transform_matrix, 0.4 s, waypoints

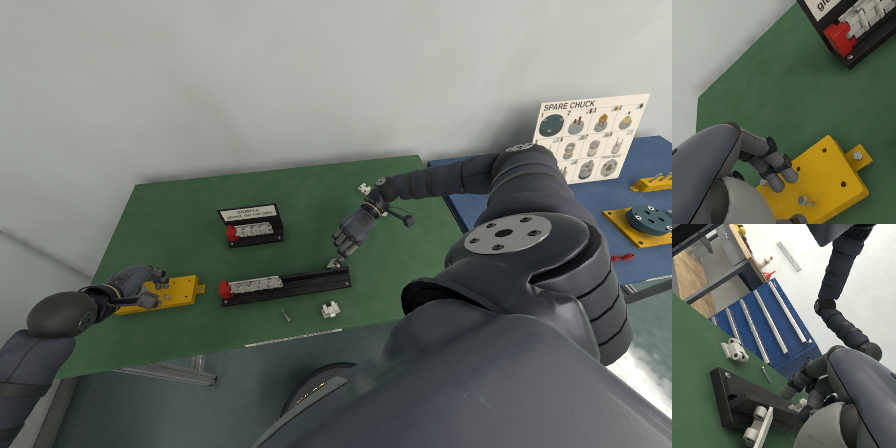R 360 -269 49, 11 61 -79, -43 74 52, 35, tips 15 13 125, 15 81 126, 6 44 74, -9 40 66, -21 39 60. L 549 152 66, 4 3 -100, -87 49 -2, 26, tips 15 -26 125, 24 -67 125, 6 -67 125, -10 -41 66, -21 -39 59. Base. Head -39 54. Camera 107 -46 650, 46 -37 -81, -63 -78 0
right matrix: -0.897 -0.427 0.111 0.360 -0.278 0.743 0.609 -0.269 -0.343 0.515 -0.785 0.049; gripper: 0.035; thumb: 0.015 0.013 0.125; index: 0.015 0.081 0.126; middle: 0.006 0.044 0.074; ring: -0.009 0.040 0.066; little: -0.021 0.039 0.060
left matrix: -0.491 -0.870 0.038 0.549 -0.870 0.492 0.029 0.152 -0.044 -0.018 -0.999 0.066; gripper: 0.026; thumb: 0.015 -0.026 0.125; index: 0.024 -0.067 0.125; middle: 0.006 -0.067 0.125; ring: -0.010 -0.041 0.066; little: -0.021 -0.039 0.059
base: 0.000 0.000 0.000
head: -0.678 0.936

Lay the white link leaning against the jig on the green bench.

right matrix: -0.895 -0.430 0.116 0.362 -0.276 0.740 0.614 -0.258 -0.350 0.518 -0.781 0.035; gripper: 0.027; thumb: 0.015 0.018 0.124; index: 0.015 0.078 0.125; middle: 0.006 0.044 0.075; little: -0.021 0.038 0.060
left thumb: 0.015 -0.026 0.124
head: -0.675 0.936
